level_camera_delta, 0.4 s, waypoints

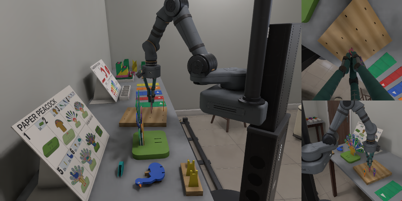R -10 372 1108, -3 100 1, -100 -3 9, 8. Base. Camera 476, -1 32 95, 100 4 0

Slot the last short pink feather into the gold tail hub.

R498463480498499501498 B500500500
